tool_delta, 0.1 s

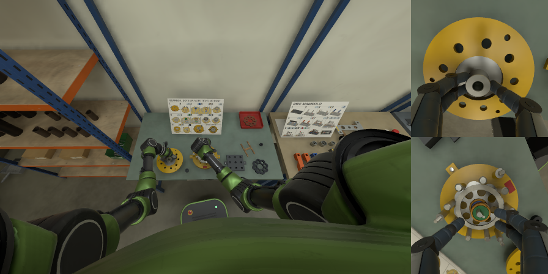R -3 915 396, -1 100 -2, -50 -2 -87, 50, tips 0 -34 145, 12 33 147, -12 33 147. L -263 952 355, 0 100 0, 100 0 1, 30, tips 0 23 144, 12 -25 146, -12 -24 146. Base. Head -11 60. Camera 1827, 0 87 50, 100 0 0

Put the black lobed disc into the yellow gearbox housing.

R540486476499500506530t500484500i500516500m500515500 L500500499500500500485t500468484i500529488m500529488 B500500500
